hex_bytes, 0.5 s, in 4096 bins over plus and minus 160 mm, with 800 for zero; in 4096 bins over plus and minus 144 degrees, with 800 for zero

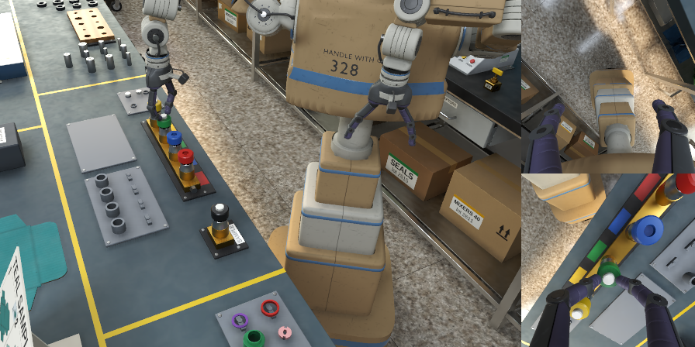R -242 716 1148, 0 100 0, -46 0 -89, 21, tips 0 -18 146, 0 19 146. L 305 635 940, 0 100 0, -99 0 15, 126, tips 0 75 146, 0 -74 147. Base. Camera 828, 2 63 78, 100 -4 0

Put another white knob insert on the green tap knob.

80B7F57A1800800800CF78008008008007ED803800800800800800800000800800800800800800800800800
